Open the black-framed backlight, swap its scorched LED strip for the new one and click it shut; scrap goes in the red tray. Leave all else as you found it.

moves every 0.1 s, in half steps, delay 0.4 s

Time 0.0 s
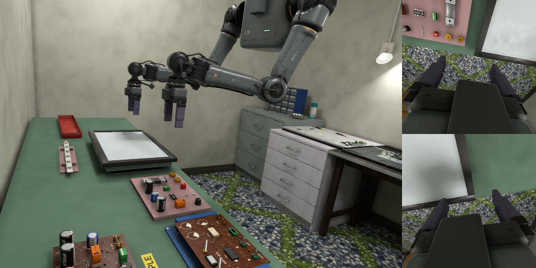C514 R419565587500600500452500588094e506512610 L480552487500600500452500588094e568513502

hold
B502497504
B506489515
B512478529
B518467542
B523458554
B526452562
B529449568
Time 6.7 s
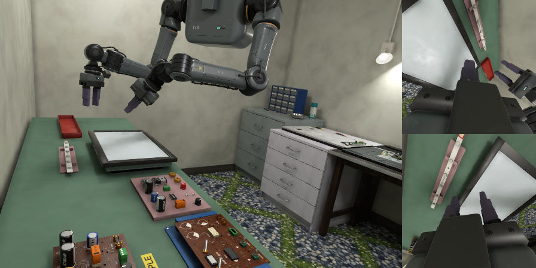C514 R387551533496600496541506591045e438516606 L432548505437577512425436515000e550507510

R511492502498522499500
hold
R500500500
R498500499501500498500
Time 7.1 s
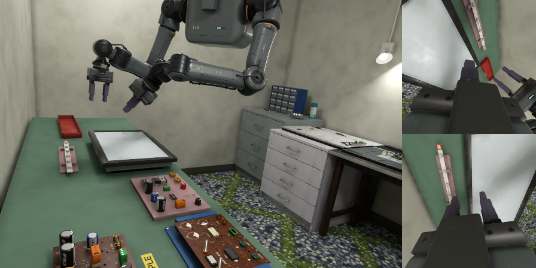C514 R394546535493600497582507556045e432514613 L431548507437577512425436515000e549507511

hold
R500500500500500500500
hold
R500508500e502508501 L499508502e498506496
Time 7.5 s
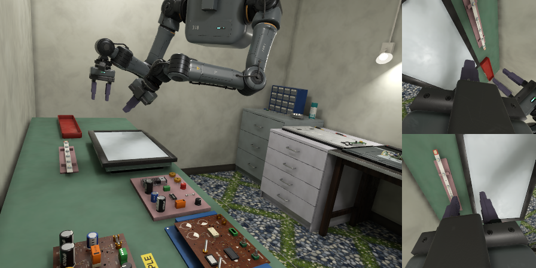C514 R395545535494600496588507548045e430514614 L431548507437577512425436515000e549507511

R498522499e502522501 L500522500e498520496
R500536500e502536501 L501536498e498534499
R502546501e504542500 L500548500e499542502
R500550500e504542500 L499550502e501542503
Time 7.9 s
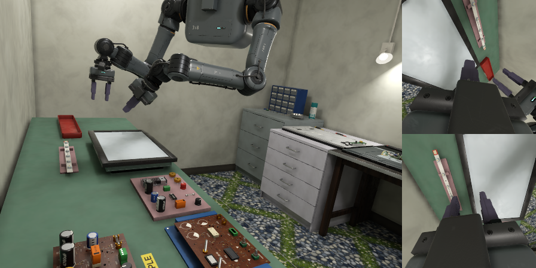C514 R395545535494600497588507547045e430514613 L431548507437577512425436515000e549507511

R500544500e502540501 L500542500e499540502
R500540500e502540501 L501540498e500540500
R500540500e500540500 L500540500e500540500
R500540500e500540500 L500540500e498540499
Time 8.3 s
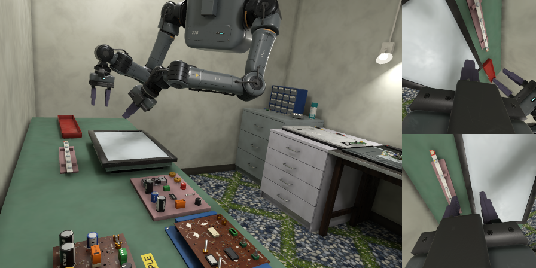C514 R395553535494600497588507547045e431521613 L431556507437577512425436515000e549514511

R500538500e500540500 L500540500e498540499
R500536500e497540501 L500538500e498540499
R500532500e494538501 L500532500e498540499
R500520500e493530500 L500518500e497532498
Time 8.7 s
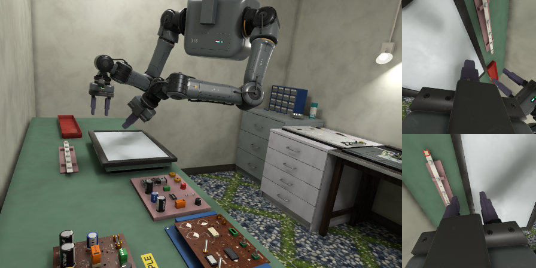C514 R395562535494600497588507547045e432530613 L431566507437577512425436515000e549523511

L500506500
hold
hold
hold
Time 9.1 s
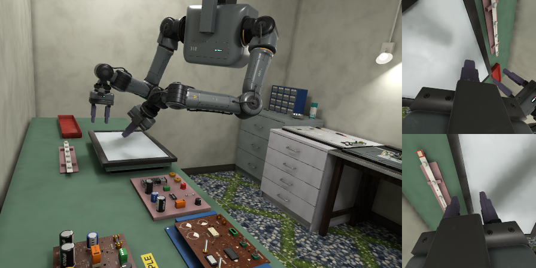C514 R395571535494600497588507547045e431539613 L431574507437577512425436515000e549532511

R500502500
R500504496 L496504500
R503508488 L486510500
R508518472501500498500 L473520502
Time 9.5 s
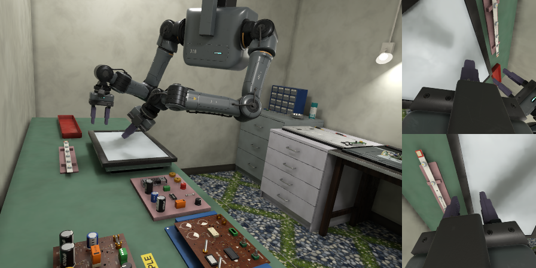C514 R395571535494600497588507547045e430540613 L431575507437577512425436515000e549534511

R513532449503500495500 L458534502
R517540435504500493500 L457542501501500498500
R518544433501500494500 L468536499
R516544444500498496500 L484530499
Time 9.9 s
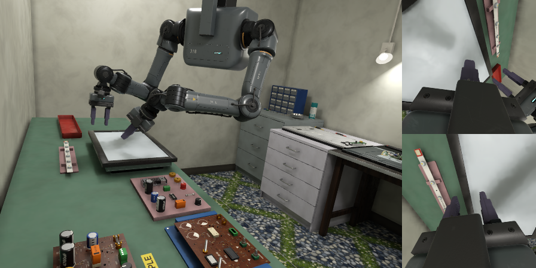C514 R395572534494600497588507547045e431540612 L429576507437577512425436515000e547534511

R511540467502498497500 L497528501
R504534486501500498500 L501520503
R499526497 L499510502
R500520500 L500502500
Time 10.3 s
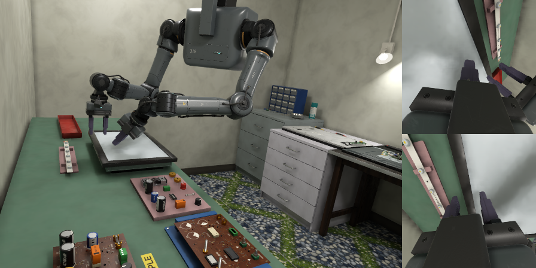C514 R398581521498600499588502547045e435540599 L421584507437577513425436515000e540532512

hold
R499502502
hold
hold
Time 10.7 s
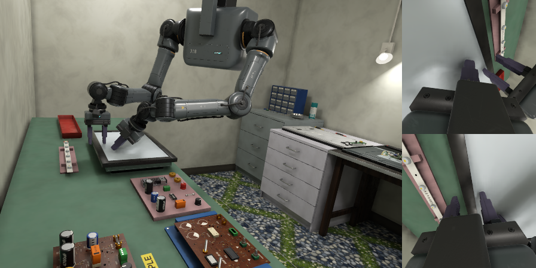C514 R400588516500600500588500548045e439540593 L420588507437577513425436515000e539532513

R500500500500500500460
R500500500500500500460
R500500500500500500460
hold
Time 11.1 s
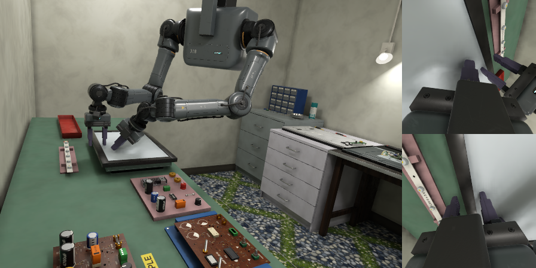C514 R400589516500600500588500548045e440540593 L420588507437577513424436515000e539532513

R500500500500500500460
R500500500500500500471
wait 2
L500502500
R501494498 L500508500
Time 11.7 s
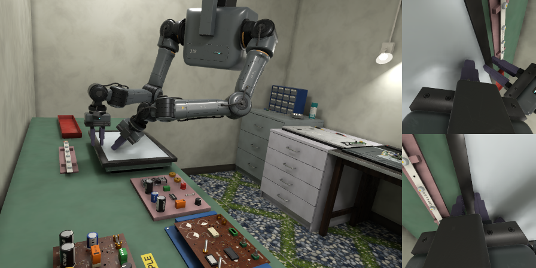C514 R400589516500600500588500548024e440540593 L420588507437577513424436515000e539532513

R501488498 L500512500
R501484498 L502514501500500500500
R501480498 L502516501
R501476498 L502518501
R501472498
R501472498 L500510500
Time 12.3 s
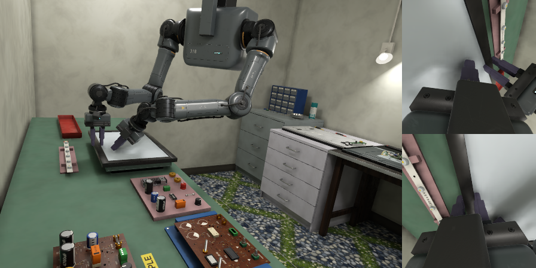C514 R400589516500600500588500548023e440540593 L420588507437577513425436515000e539533513

R499484502 L499504502
hold
hold
R500498500
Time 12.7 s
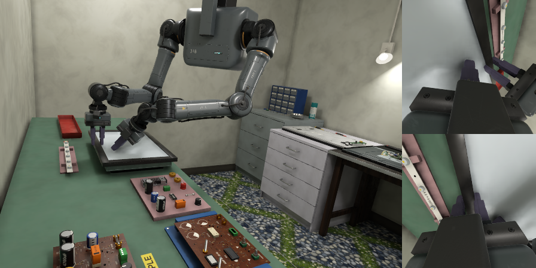C514 R400587516500600500588500548023e439540594 L420588507436576513425435515000e540533513

hold
R499494502 L499502502500500500520
R498482503501500498500 L499490502
R493476512 L499472502
R482480533 L500446500e500494488
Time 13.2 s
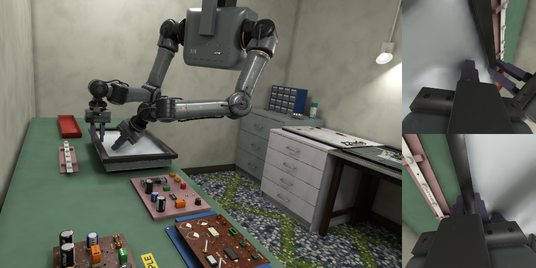C514 R400585516500600500588501548023e438540594 L420588507437577513425436515000e539533513

R472488560 L506434506501498503500
R460496583 L519438519500494507500
R456500597 L534454533499490513500
R454500601 L550476545499484521500
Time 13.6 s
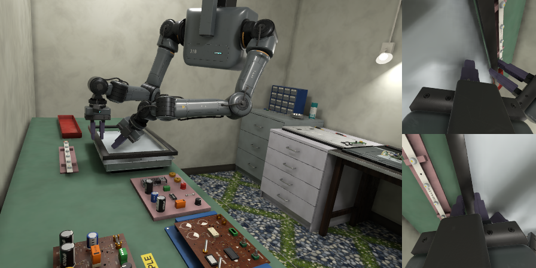C514 R399582517500600500588500548023e436540595 L420585508437577513425436515000e539533513

R453500598 L559494553499480525500
R453502598 L563500558497480527500e621524552
R450500599 L563500558497480527500e617512554
R451500597 L564500556497478527500e606504564
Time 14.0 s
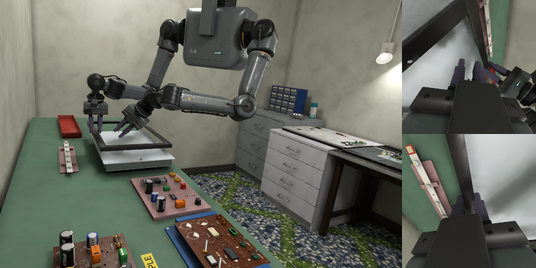C514 R391581534500600499588500548023e435541607 L424572511432573510428432512020e547535514

R451500597 L566500557498478529500e597500572
R453500598 L568502557496478528500e586494577
R451500597 L568502554497476527500e575488580
R450500599 L568502554497476527500
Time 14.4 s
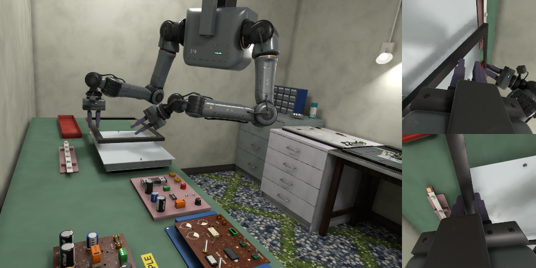C514 R380581556500600499588500548023e438542619 L438571523419559498441419503020e572541526

R450500599 L563504554495478527500
R451500597 L555514551495478527500
R450500596 L544526544495478527500
R450500596 L525544535493480526500
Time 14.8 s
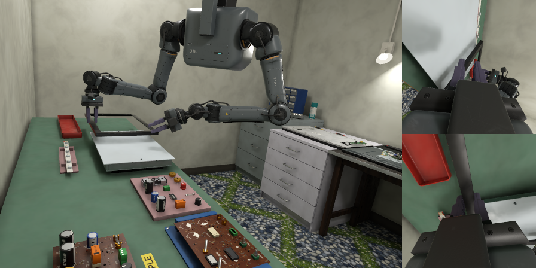C514 R369581578500600499588500548023e441542624 L452571536410541483459409495020e591539542

R451500594 L510556525491482525500
R453504586 L497562517491484522500
R463520571 L486556508492488516500
R477552540 L476538497495492511500
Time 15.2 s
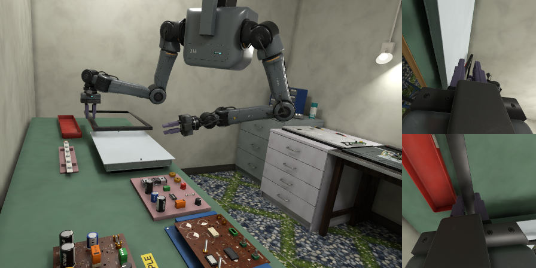C514 R358581600500600499588500548023e440542625 L465574547408521466480402494020e599536558

R492572514 L471522486497494508500
R501570498 L469510481
R501554498 L470502484
R501538498 L475500487
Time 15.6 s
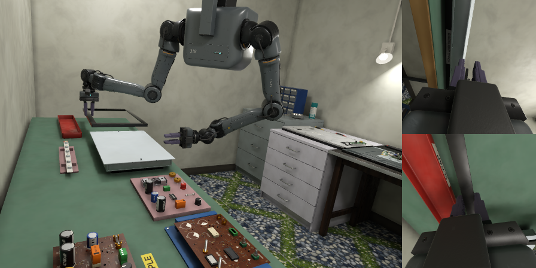C514 R348583619500600499588500548023e435541624 L465587551411504455497400499020e588539569

R499522497 L482500491e489506488
R500510500
R500502500
hold
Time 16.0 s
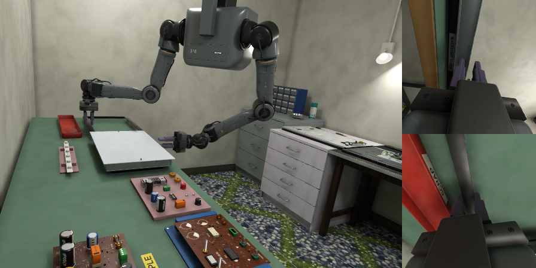C514 R347597621500600500588500548023e435542617 L458590548412500452500400500020e579541570

hold
R501502498500500500511 L500500500500500500480
hold
hold
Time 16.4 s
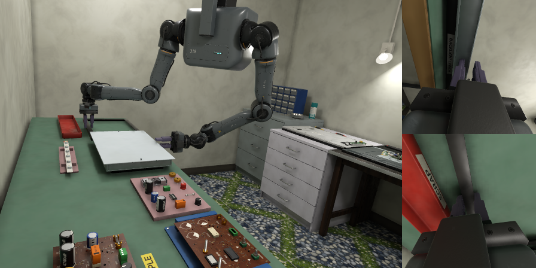C514 R347600621500600500588500548023e435542615 L456590547412500452500400500020e577541569

hold
R500500500
hold
R499494502 L500494500
R499482502 L500482500
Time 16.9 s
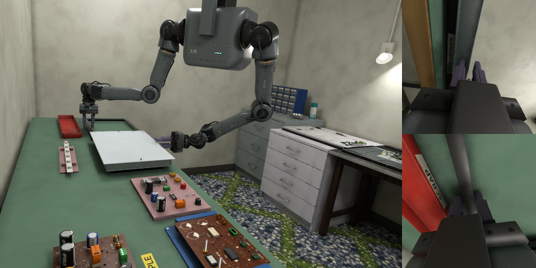C514 R347600621500600500588500548034e435542615 L456590547412500452500400500020e577541569

R500464500 L501466498
R502440497 L504446490
R511430486 L513440475
R530440462 L528458447
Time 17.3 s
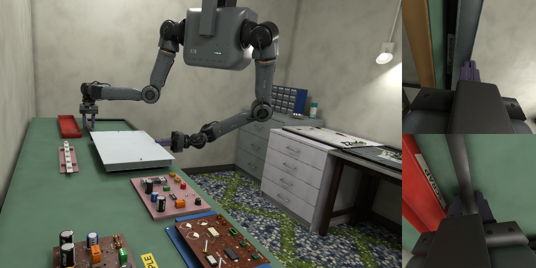C514 R347600621500600500588500548034e435542615 L456589547412500452500400500001e578541569

R547460440 L543480420e546494449
R559484424 L551492407e544492440
R565498418 L551498402
R567502419 L550498404
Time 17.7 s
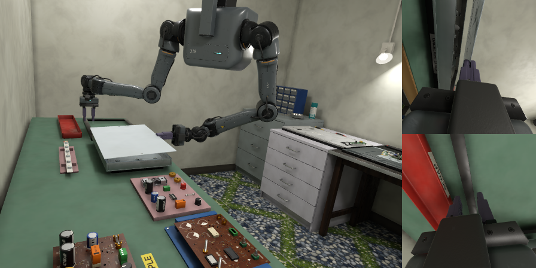C514 R348588620500600500588500548034e436542622 L457580544412501453499400499002e585540566

R565500418 L551498407
R565500415 L550498404
R565502418 L550500404496498502500
R565502418 L550498404e529478450
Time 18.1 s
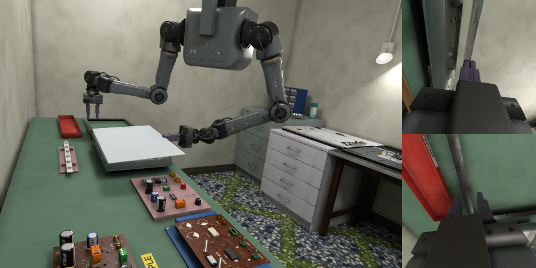C514 R361583605500600500588500548034e444543627 L468577525412501453499400499002e595538554

R564500417 L551498407498500503500
R564500417 L550498404
R565500418 L550498404
R565500418 L551498407
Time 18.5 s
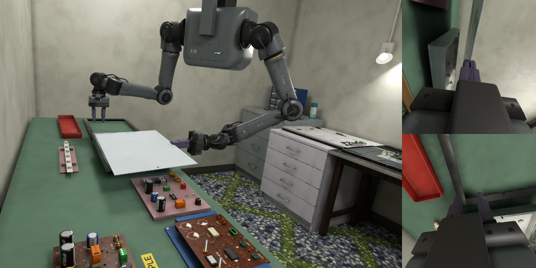C514 R376583586500600500588500548034e449543630 L479577504412501453499400500002e604534544

R564500417 L552498405
R564500417 L550498404
R561500420 L549498406
R557500427 L546498415e503484464
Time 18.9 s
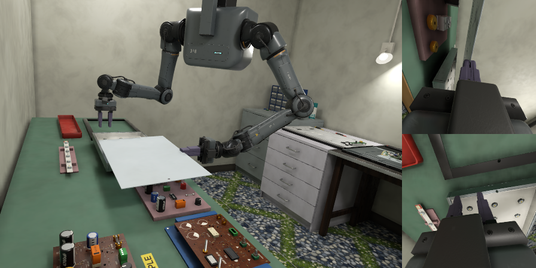C514 R390583568500600500588500548034e448542631 L491577483412500453500400500002e610529534

R548500438 L539498430e500488469
R532500456 L526500450e499494483
R517500477 L514500473e499498494
R507500493 L504500490499498502500
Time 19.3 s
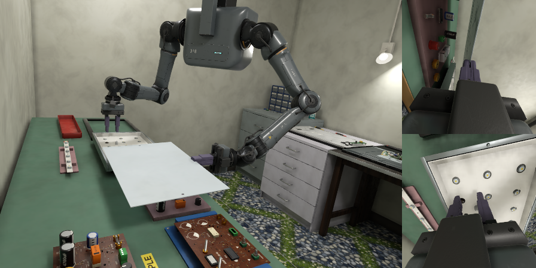C514 R405583550500600500588500548034e443543626 L502577462412500453500400500002e612525526

L501498498
L500498500
hold
R498504499
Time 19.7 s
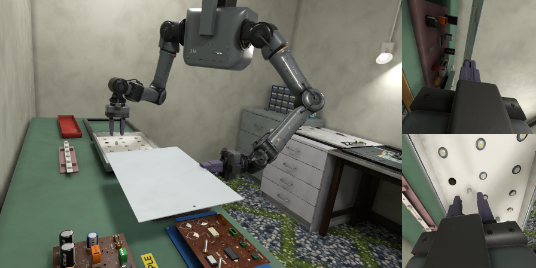C514 R413583540500600500588500548034e441543621 L509577451412500453500400500002e612522521

R498516499
R500528500
R500538500
R500542500
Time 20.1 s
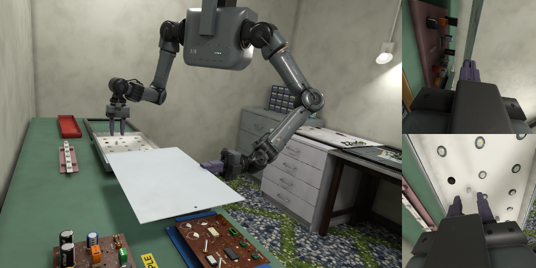C514 R413583540500600500588500548034e442543621 L509577450412500452500400500002e612523521

R500534500
R500520500
R500508500
hold
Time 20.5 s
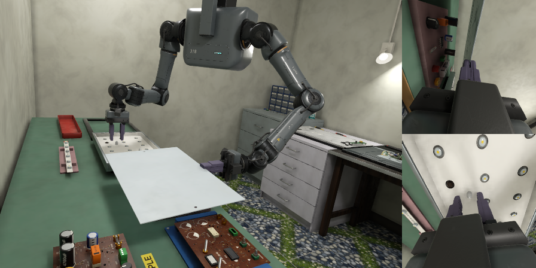C514 R413590540500600500588500548034e445544620 L509577450412500452500400500002e612523521

hold
R500500500500500500466
hold
hold
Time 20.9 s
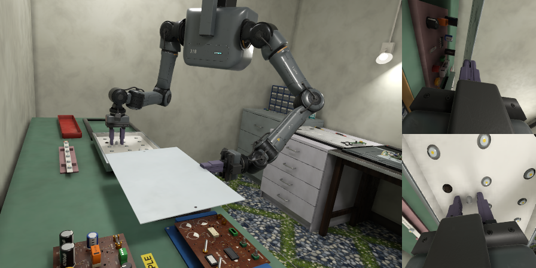C514 R413594540500600500588500548034e449544619 L509577450412500452500400500002e612523521

hold
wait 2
R499498497
R499488497
R500476500
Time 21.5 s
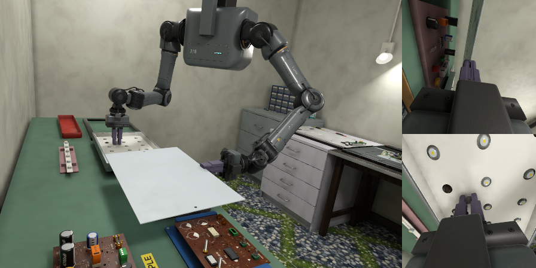C514 R413594540500600500588500548012e449544619 L509577450412500452500400500002e612523521

R498458503
R494442510
R483454532
R470478559
R462494580
